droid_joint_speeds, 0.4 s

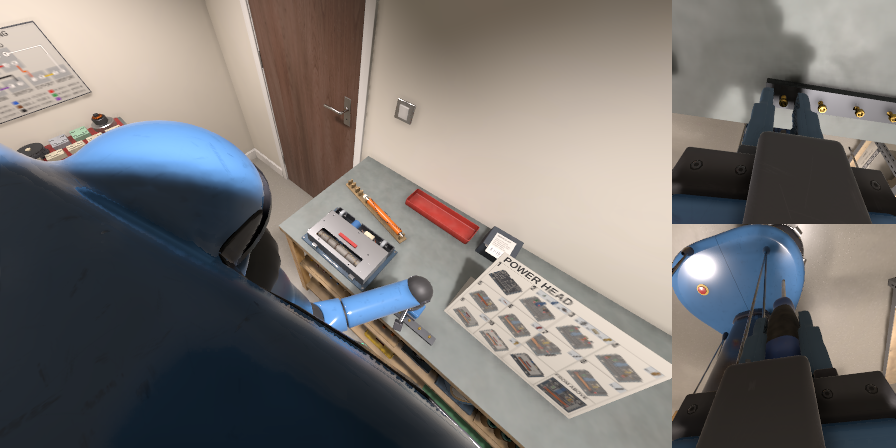R joints 4 -42 108 0 -66 1, 139 -220 798, 0 0 -100, -9 -100 0, 30. L joints -29 1 88 0 -89 29, 397 40 853, 0 0 -100, 1 -100 0, 22. Torso joints 814. Base. Head 44 56. Camera 81 49 1728, 40 39 -83, 69 -72 0

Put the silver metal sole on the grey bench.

[0.00, 0.00, 0.00, 0.00, 0.00, 0.00, 1.00, 0.00, -0.01, 0.18, 0.00, -0.18, 0.00, 0.63, 0.000, 0.000, 0.000, 0.000, 0.00, 0.00]
